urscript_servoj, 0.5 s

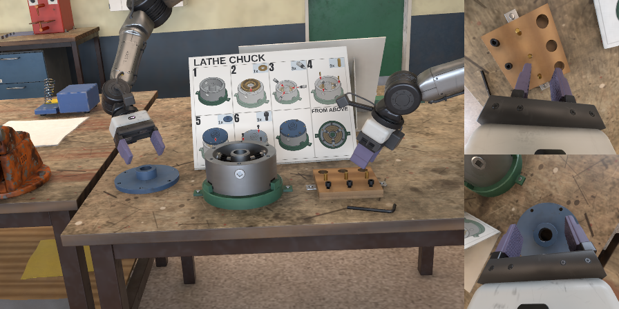R joints 31 63 -70 80 -45 35 -97, 455 -380 76, 31 67 -67, 91 -42 0, 76. L joints 43 47 -97 116 -129 44 -21, 293 114 68, -4 -46 -89, -99 10 -1, 36. Torso joints 519. Base. Camera 1381 438 499, -80 -49 -34, -50 86 -7
servoj([0.5444, 1.0992, -1.2187, 1.3994, -0.7783, 0.6179, -1.6849]) # right
rq_move(50) # right
servoj([0.7570, 0.8147, -1.6934, 2.0209, -2.2542, 0.7717, -0.3720]) # left
rq_move(158) # left
set_torso([0.519])
set_base([0.000, 0.000, 0.0000])

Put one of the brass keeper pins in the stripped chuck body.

servoj([0.7217, 0.7870, -1.7015, 1.9435, -2.2632, 0.7249, -0.4042]) # left
rq_move(255) # left
set_base([0.000, 0.000, 0.0003])
